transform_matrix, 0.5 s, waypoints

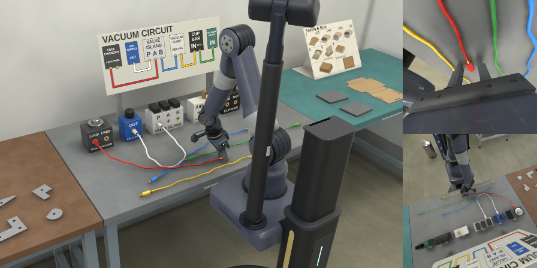R 335 -21 876, -5 -34 -94, 99 -15 0, 34. Base. Camera -819 902 1867, 70 -49 -52, -56 -83 4
matrix: 0.138 0.989 -0.051 0.335 0.929 -0.147 -0.339 -0.021 -0.342 0.000 -0.940 0.876; gripper: 0.034
base: 0.000 0.000 0.000

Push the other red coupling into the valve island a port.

matrix: 0.138 0.989 -0.050 0.335 0.930 -0.147 -0.338 -0.021 -0.342 0.000 -0.940 0.876; gripper: 0.000
